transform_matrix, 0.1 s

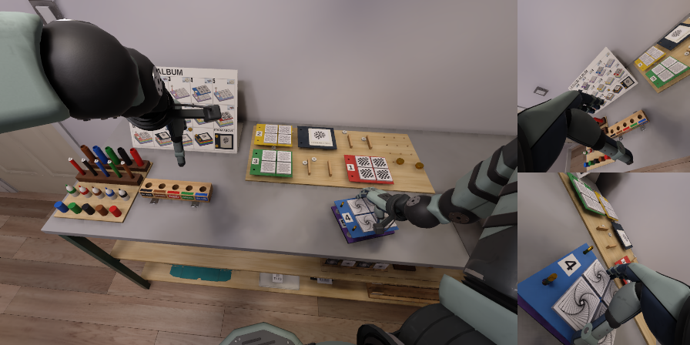R 397 -411 845, 1 -4 -100, 100 0 1, 81, tips 13 -20 98, 18 95 101, 4 95 102, -12 110 92. L 476 60 1153, 0 0 -100, -100 0 0, 81, tips 13 10 103, 18 -89 104, 3 -89 105, -11 -90 102. Base. Camera 128 -18 1457, 62 -13 -77, -21 -98 0
right matrix: 0.000 1.000 0.015 0.397 0.999 0.001 -0.038 -0.411 -0.038 0.015 -0.999 0.845; gripper: 0.081; thumb: 0.013 -0.020 0.098; index: 0.018 0.095 0.101; middle: 0.004 0.095 0.102; ring: -0.012 0.110 0.092
left matrix: 0.000 -1.000 -0.002 0.476 -1.000 0.000 0.002 0.060 -0.002 0.002 -1.000 1.153; gripper: 0.081; thumb: 0.013 0.010 0.103; index: 0.018 -0.089 0.104; middle: 0.003 -0.089 0.105; ring: -0.011 -0.090 0.102
base: 0.000 0.000 0.000

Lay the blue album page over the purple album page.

right matrix: 0.000 1.000 0.016 0.398 0.999 0.000 -0.038 -0.410 -0.038 0.016 -0.999 0.831; thumb: 0.013 -0.012 0.101; index: 0.018 0.089 0.103; middle: 0.003 0.092 0.103; ring: -0.013 0.114 0.089
left matrix: 0.000 -1.000 -0.003 0.476 -1.000 0.000 0.002 0.060 -0.002 0.003 -1.000 1.153
